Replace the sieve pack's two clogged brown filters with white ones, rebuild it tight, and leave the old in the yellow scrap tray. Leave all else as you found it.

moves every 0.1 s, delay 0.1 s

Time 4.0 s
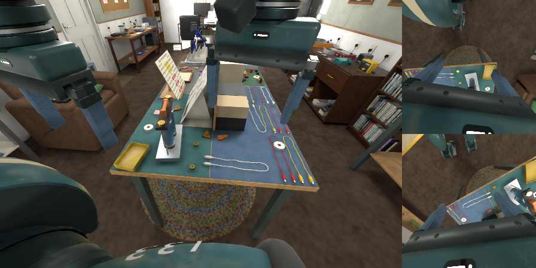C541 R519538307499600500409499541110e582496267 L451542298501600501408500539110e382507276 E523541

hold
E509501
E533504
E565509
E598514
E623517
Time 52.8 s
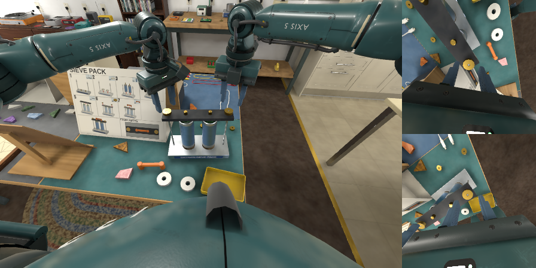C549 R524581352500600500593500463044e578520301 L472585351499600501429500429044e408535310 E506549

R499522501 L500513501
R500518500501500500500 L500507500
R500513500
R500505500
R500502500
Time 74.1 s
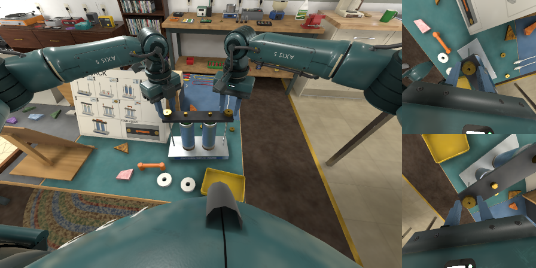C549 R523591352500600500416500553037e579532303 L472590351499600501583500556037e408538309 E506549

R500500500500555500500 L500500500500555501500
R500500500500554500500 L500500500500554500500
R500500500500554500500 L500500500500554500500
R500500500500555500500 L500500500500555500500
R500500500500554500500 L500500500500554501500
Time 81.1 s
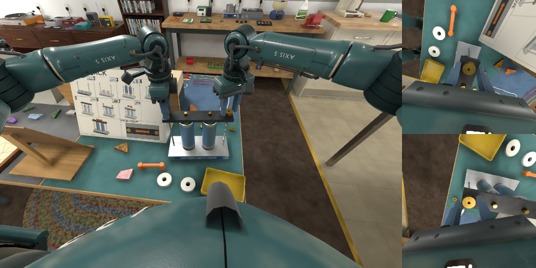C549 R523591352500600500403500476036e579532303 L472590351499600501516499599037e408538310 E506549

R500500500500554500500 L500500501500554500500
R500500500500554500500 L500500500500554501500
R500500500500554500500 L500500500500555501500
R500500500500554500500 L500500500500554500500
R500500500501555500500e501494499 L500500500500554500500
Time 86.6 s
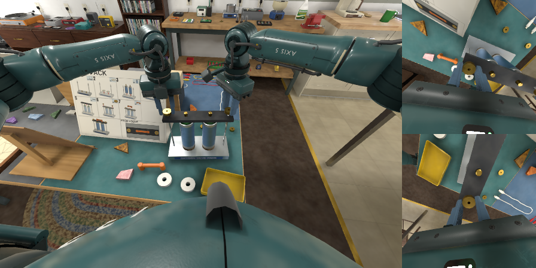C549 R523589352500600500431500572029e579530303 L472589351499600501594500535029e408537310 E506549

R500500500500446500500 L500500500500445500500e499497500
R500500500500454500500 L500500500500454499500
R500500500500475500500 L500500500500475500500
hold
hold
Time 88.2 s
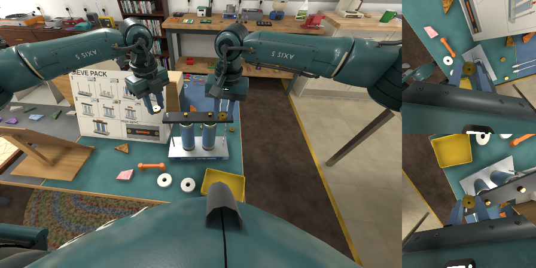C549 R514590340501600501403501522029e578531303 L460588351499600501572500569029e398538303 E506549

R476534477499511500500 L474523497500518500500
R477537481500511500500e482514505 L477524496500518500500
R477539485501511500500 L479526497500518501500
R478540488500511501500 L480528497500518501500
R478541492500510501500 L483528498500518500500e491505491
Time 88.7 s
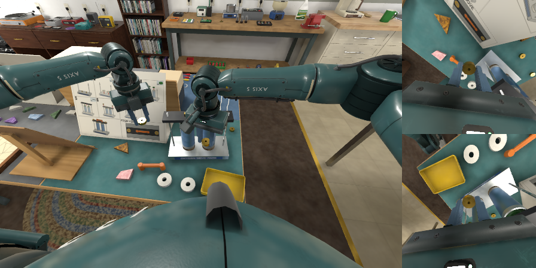C549 R501609329501600500409501542029e569540305 L446600349499600501592501540029e390542297 E506549

R479542494500509500500 L485529498500518500500
R480543496 L486530498500518500500
R482543497 L487531498500518500500
R486538498 L489532499500518500500
R491532500 L491534498500518500500
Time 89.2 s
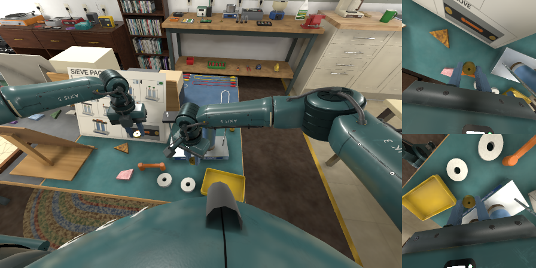C549 R491632326501600499414501551029e557554305 L438617348499600501600501506029e387547293 E506549

R496523500 L493536499501518501500
R499515500 L495536499501518500500
R500509500 L497532499500515500500
R500506500500501500500 L498527499500511500500
L499519500500506500500
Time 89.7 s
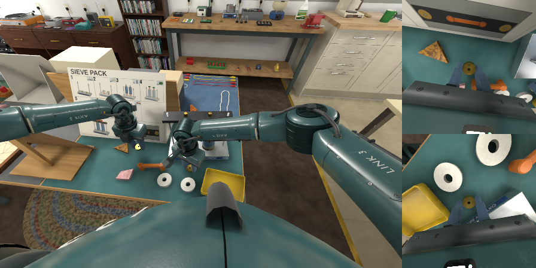C549 R489642326501600500414501551029e554559303 L436636347499600501597501475029e389554294 E506549

R500500500 L499513500
L500509500
L500506500
hold
L500501500
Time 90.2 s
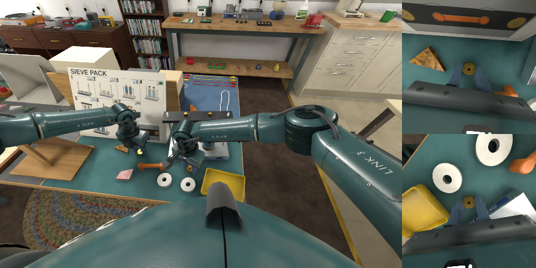C549 R489643326501600500414501551029e554559303 L435642348499600501596501472029e390556294 E506549

hold
hold
hold
hold
R500501500
hold
hold
R500501500
R500502500
R500504500
R500500500 L500500500
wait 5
R500500500500500500515 L500500500500500500515
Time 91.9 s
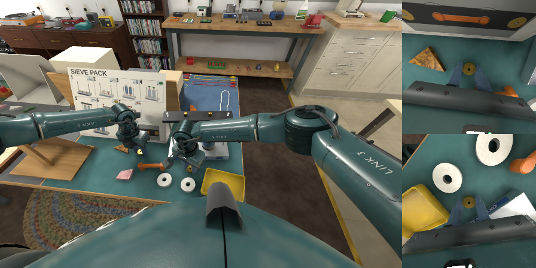C549 R489643326501600500414501551029e554559303 L435642348499600501596501472029e390556294 E506549

hold
hold
hold
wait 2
R500498500
R500495500
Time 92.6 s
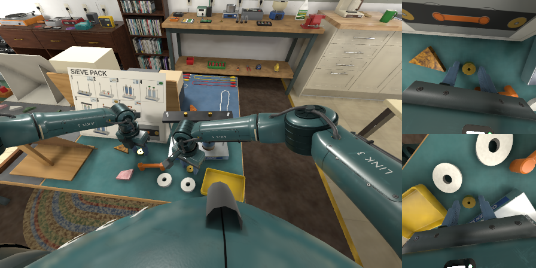C549 R489643326501600500414501551044e554559303 L435642348499600501596501472044e390556294 E506549

R500492500
R500488500500501500524
R500476499500506500500
R501464497500511500500
R501456495500515500500
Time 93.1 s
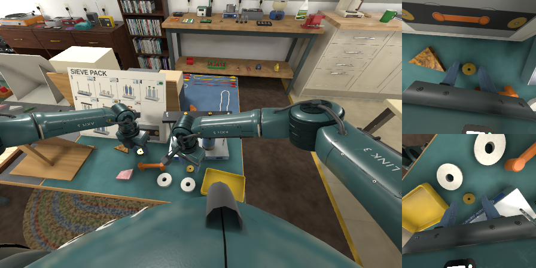C549 R489634326500600500418500557063e557553305 L435642348499600501596501472044e390556294 E506549

R500452495500518500500
R500452497500519500500
R500454500500519500500
R500456504500519500500
R500457507500519500500
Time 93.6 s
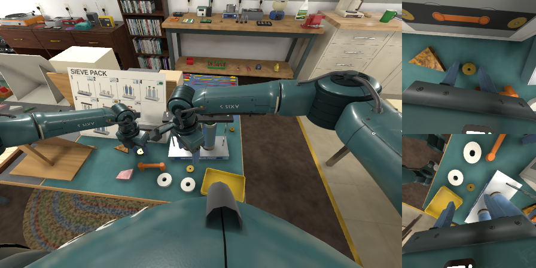C549 R489608325500600501442499581068e561539306 L435642348499600501596501472044e390556294 E506549

R501458512500519500500
R502460518500518500500
R504464526499518500500
R507470532499519500500
R511480538500519500500
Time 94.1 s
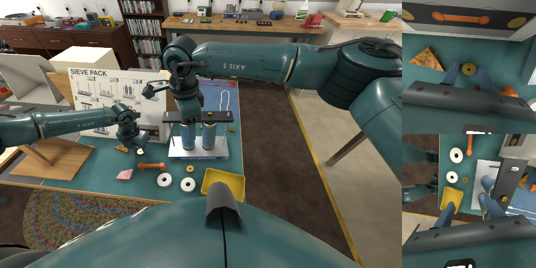C549 R491587335500600500474500597068e559529306 L435642348499600501596501472044e390556294 E506549

R514491540501517499500
R514501534500513500500
R511507523500509500500
R506506511
hold
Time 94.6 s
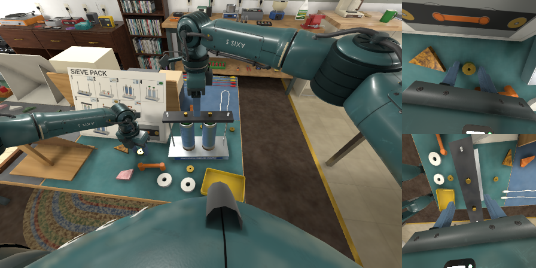C549 R497585352501600500499500600068e556530306 L435642348499600501596501472044e390556294 E506549

R500500500501500500500
hold
hold
L500498500
L500495500
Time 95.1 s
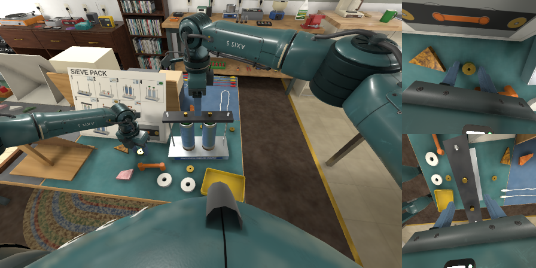C549 R497585352501600500499500600068e556530306 L435642348499600501596501472044e390556294 E506549

L500492500
L501489499500501500528
L502484497500506500500
L504480493500512500500
L506478489500516500500
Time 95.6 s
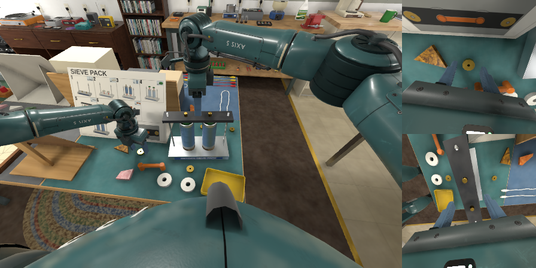C549 R497585352501600500499500600068e556530306 L436636346499600501594501466062e388553293 E506549

L508477487500517500500
L509478486499518500500
L509479486499518500500
L510480487499518500500
L511480488500518500500
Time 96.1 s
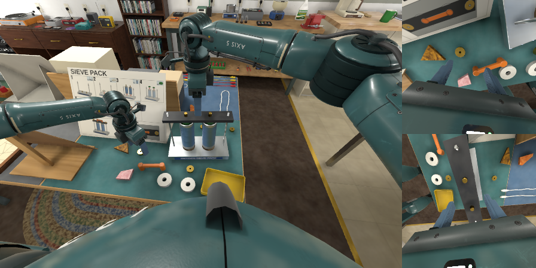C549 R497585352501600500499500600068e556530306 L440624339499600501578501437072e385548291 E506549

L511481490500518500500
L511480492500518500500
L511479493499518500500
L512479494499518500500
L512479493500518500500e502489504
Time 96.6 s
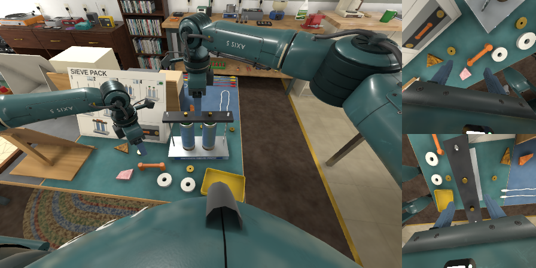C549 R497585352501600500499500600068e556530306 L446612335499600501552501414072e385545291 E506549

L511478492500518500500
L510478491500518501500
L511478490500518501500
L511477490499518500500
L510478490499517500500
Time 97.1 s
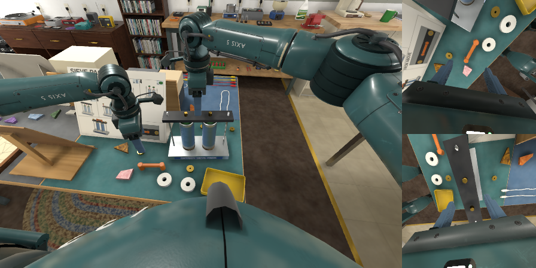C549 R497584352501600500499500600068e556529306 L452600330499600502519502402072e386539293 E506549

L509482491500513500500
L507487493500509500500
L503493496
hold
hold
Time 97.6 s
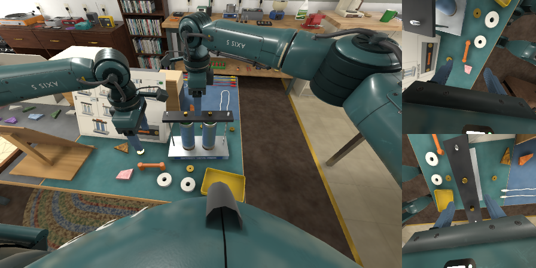C549 R497584352501600500499500600068e556529306 L455592326499600501501501400072e387537294 E506549

hold
R499511500
R499522500 L500500500500501500500
R499528500
R500527500
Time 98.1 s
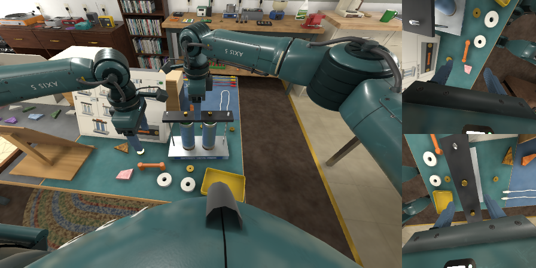C549 R497592352501600500499500600068e556533306 L455592326499600501501501400072e387537294 E506549

R500523500
R500516500
R500508500
hold
R500500500
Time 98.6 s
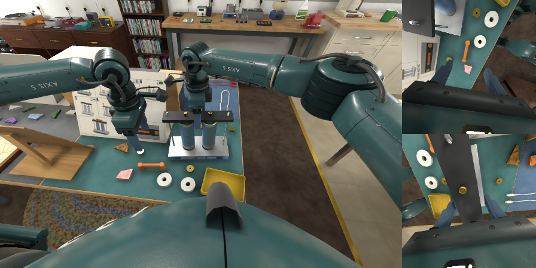C549 R497599352501600500499500600068e556537306 L455592326499600501501501400072e387537294 E506549

R500500500500500500468
hold
hold
hold
hold
hold
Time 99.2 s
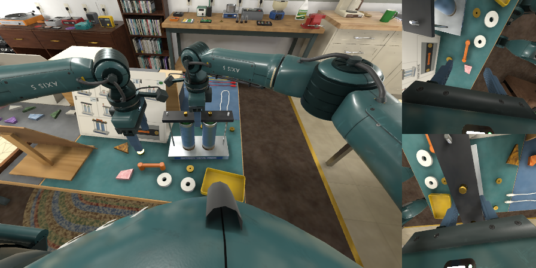C549 R497599352501600500499500600047e556537306 L455592326499600501501501400072e387537294 E506549

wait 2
R500495500
R500489500
R500481500
R502476499
R509473496
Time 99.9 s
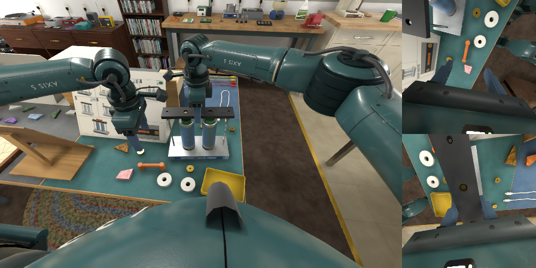C549 R497592352501600500499500600047e556534306 L455592326499600501501501400072e387537294 E506549

R518473492
R532478491500500500500
R544483491 L502499501
R550487493 L511492505
R552489494 L521484510
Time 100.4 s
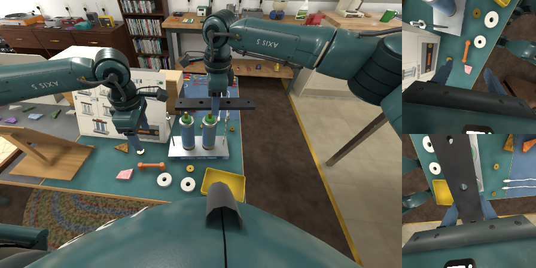C549 R516581348500600501499499600047e576528303 L457591327499600501501501400072e388537295 E506549

R552491495 L529480517
R552491496e541495482 L535480523
R551491496e537493481 L537484528
R551491496 L537489531
R551491496 L535495533
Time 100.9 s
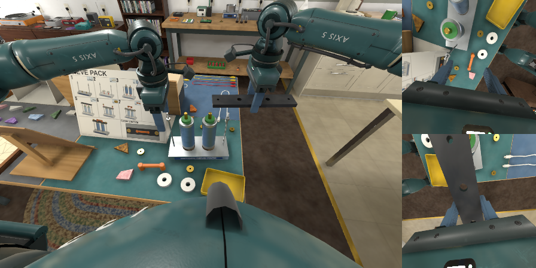C549 R544577345500600501499499600047e598526293 L476582340499600501501501400072e407533309 E506549

R551491496 L531500533
R550491495 L522505527
R547491495 L514507519
R537493495 L506505509
R525496497 L501502503
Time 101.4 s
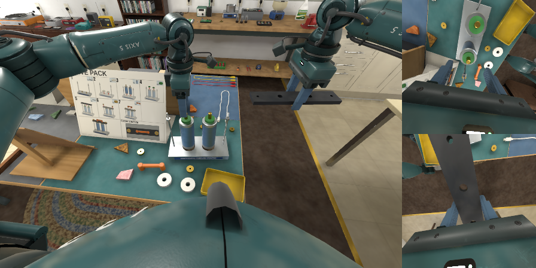C549 R570573342500600500499500600047e612526282 L487584351499600500501500400072e421533315 E506549

R513498498
hold
hold
hold
L501512499
L501524499
